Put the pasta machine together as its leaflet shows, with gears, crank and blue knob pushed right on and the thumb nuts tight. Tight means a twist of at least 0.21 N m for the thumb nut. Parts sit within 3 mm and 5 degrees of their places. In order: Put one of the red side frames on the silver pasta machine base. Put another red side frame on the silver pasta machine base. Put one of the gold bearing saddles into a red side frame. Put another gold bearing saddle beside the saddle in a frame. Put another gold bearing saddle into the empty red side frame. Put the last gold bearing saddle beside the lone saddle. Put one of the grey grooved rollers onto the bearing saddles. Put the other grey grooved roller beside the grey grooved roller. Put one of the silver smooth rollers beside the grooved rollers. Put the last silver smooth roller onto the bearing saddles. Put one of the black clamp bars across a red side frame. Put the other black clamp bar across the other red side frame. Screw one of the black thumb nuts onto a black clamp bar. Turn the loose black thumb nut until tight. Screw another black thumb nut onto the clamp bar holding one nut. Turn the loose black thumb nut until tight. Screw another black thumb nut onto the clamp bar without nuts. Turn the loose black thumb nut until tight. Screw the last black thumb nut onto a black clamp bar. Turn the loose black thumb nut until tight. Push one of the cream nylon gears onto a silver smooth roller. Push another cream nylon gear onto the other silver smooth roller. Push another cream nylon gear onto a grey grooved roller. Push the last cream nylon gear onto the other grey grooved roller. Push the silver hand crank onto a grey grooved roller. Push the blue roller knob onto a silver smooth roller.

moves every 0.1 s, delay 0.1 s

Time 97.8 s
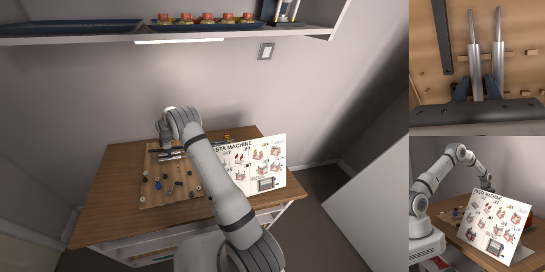C542 R442685407500600500522500402032e482572343

R500499500
hold
hold
hold
R501485499
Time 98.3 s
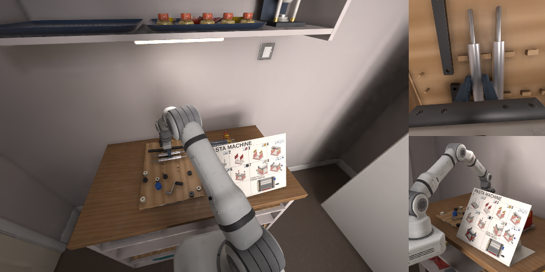C542 R442685407500600500522500402021e482572343

R503470499499500499500
R508455501497500498500
R514449502496500497500
R521448504494500497500
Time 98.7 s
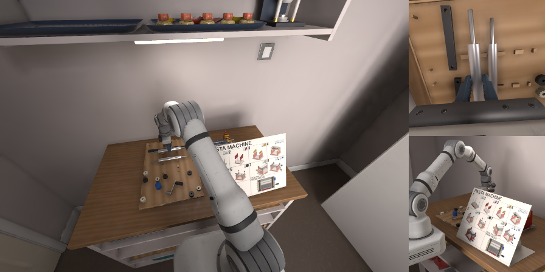C542 R444672407502600497522497403021e484567341

R528450504494500497500
R535455505493500496500
R539459506492500496500
R543466507491500496500
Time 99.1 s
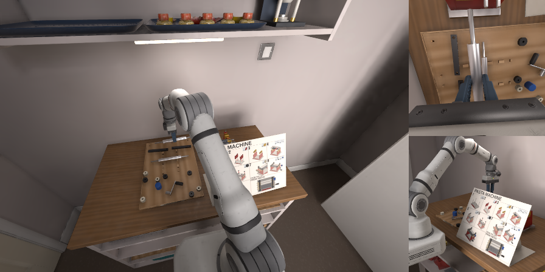C542 R456653409507599488522487403021e491560340

R547471509490500497500
R551478509490500498500
R553485509490501498500
R554491509491501498500
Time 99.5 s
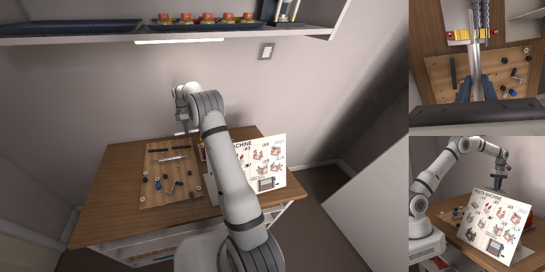C542 R475642412510596475521473406021e500559343

R554496510491501499500
R554503510491500499500
R554508510491500500500
R551514509492501500500
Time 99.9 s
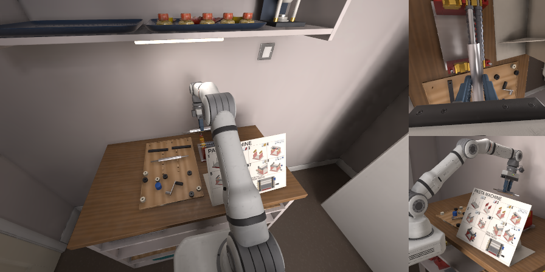C542 R497642417511592463520461410021e510564350

R547518509493501500500
R535525506495501500500
R522529504497500500500
R509528501499500500500
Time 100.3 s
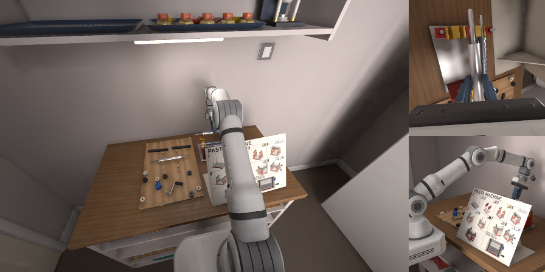C542 R514651420510588454518453414021e518573357

R503523500
R500513500
R500505500
hold
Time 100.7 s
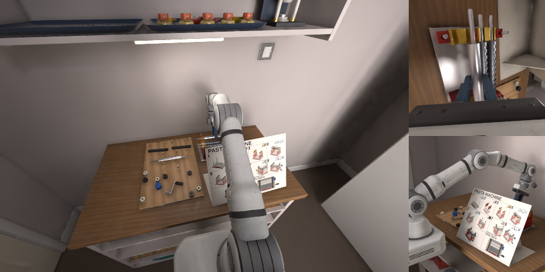C542 R516659420510588454519453414021e520578359

hold
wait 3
R500498499
hold
hold
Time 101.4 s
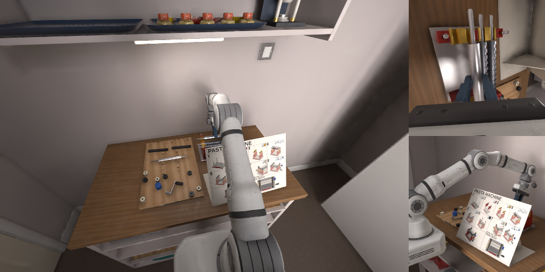C542 R516659420510588454519453414021e520578359

R500499500
hold
R500500500
R499502500
R499504500
R500504500
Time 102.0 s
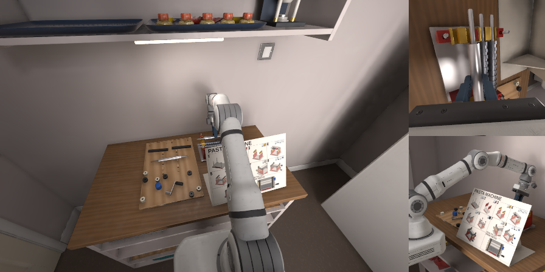C542 R515660420510588454519453414021e520578359

R500504499
R500504499
R500504499
R500504500
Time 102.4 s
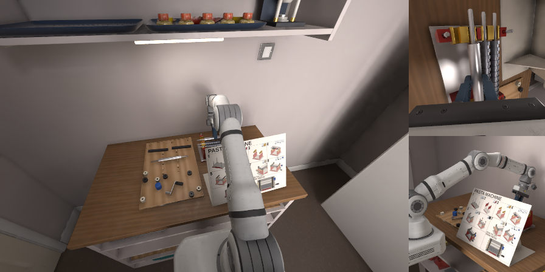C542 R515662420510588454519453414021e519579360

R500504500
R500504500
R500503500
hold
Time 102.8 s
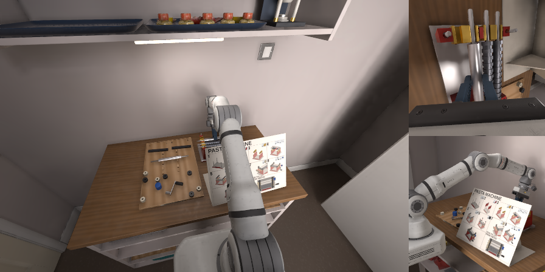C542 R515664420510588454519453414021e519580360

hold
R500500499500500500510
R500500499500500500504
R500499500
R500489503
